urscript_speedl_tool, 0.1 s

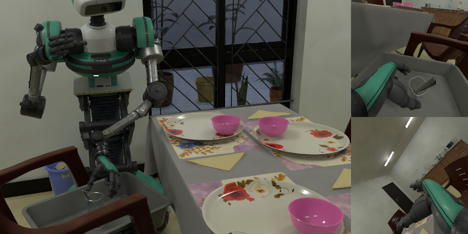R -329 136 1239, 99 -13 -8, -12 -29 -95, 96, tips 15 -12 123, 21 106 124, 4 106 125, -13 107 122, -28 104 102. L -300 683 1212, -30 74 -60, -89 0 46, 85, tips 15 3 124, 24 -97 125, 6 -96 125, -10 -41 65, -22 -39 59. Camera 1249, -1 32 95, 100 3 0

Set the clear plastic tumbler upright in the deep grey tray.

speedl(in_tool([0.000, 0.000, 0.000, 0.00, 0.00, 0.00]), a=5) # right
rq_move(0) # right
set_thumb([0.000, 0.000, 0.000]) # right
set_index([0.000, 0.000, 0.000]) # right
set_middle([0.000, 0.000, 0.000]) # right
set_ring([0.000, 0.000, 0.000]) # right
set_little([0.000, 0.000, 0.000]) # right
speedl(in_tool([0.042, 0.001, -0.142, 0.00, 0.00, 0.00]), a=5) # left
rq_move(20) # left
set_thumb([0.000, 0.000, 0.000]) # left
set_index([0.003, -0.019, 0.000]) # left
set_middle([0.000, -0.015, 0.001]) # left
set_ring([0.000, 0.000, 0.000]) # left
set_little([0.000, 0.000, 0.000]) # left
